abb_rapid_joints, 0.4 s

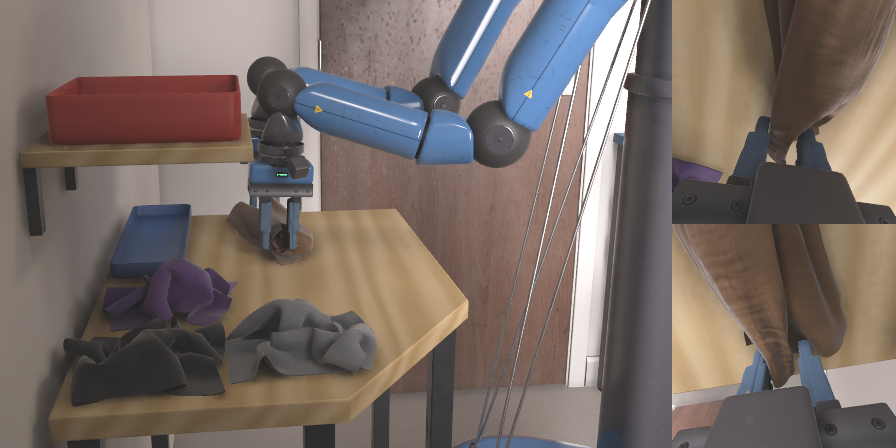R joints -8 21 85 0 -103 -84, 569 -145 33, 6 0 -100, 100 3 6, 30. L joints -13 22 85 -1 -104 -75, 561 104 33, 5 0 -100, -100 -4 -5, 30. Torso joints 681. Base. Camera 638 1354 402, -13 -96 -27, -99 13 0
T_ROB_R: MoveAbsJ [-8.3,21.5,85.1,-0.3,-103.4,-83.6], vmax, fine, tool0;
T_ROB_R: g_MoveTo 29.8;
T_ROB_L: MoveAbsJ [-13.4,21.7,84.8,-0.8,-103.8,-74.8], vmax, fine, tool0;
T_ROB_L: g_MoveTo 30.3;
Set_torso [681.1];
Set_base [0.0,0.0,0.0];

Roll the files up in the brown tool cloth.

T_ROB_R: MoveAbsJ [-8.2,21.7,87.3,-0.4,-105.6,-83.6], vmax, fine, tool0;
T_ROB_L: MoveAbsJ [-12.2,21.2,88.4,0.9,-105.7,-76.1], vmax, fine, tool0;
Set_base [0.1,0.0,0.0];
